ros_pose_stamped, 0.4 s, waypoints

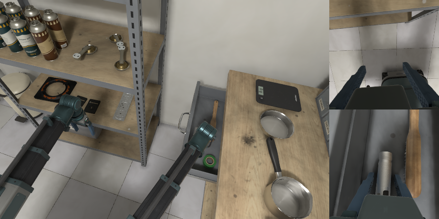R 783 -410 730, 45 0 -89, 0 -100 0, 43. L 651 169 704, 0 0 -100, 0 -100 0, 80. Camera 223 -311 1653, 58 10 -81, 25 -97 6
right_pose: {position: {x: 0.7834, y: -0.4103, z: 0.7299}, orientation: {x: -0.972, y: 0.000, z: -0.233, w: 0.000}}
right_gripper: {position: 0.0431}
left_pose: {position: {x: 0.6514, y: 0.1694, z: 0.7043}, orientation: {x: -1.000, y: 0.000, z: 0.001, w: 0.001}}
left_gripper: {position: 0.0800}

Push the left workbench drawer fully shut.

right_pose: {position: {x: 0.7890, y: -0.4144, z: 0.7652}, orientation: {x: -0.933, y: 0.000, z: -0.359, w: 0.002}}
right_gripper: {position: 0.0031}
left_pose: {position: {x: 0.6513, y: 0.1694, z: 0.7042}, orientation: {x: -1.000, y: 0.000, z: 0.001, w: 0.000}}
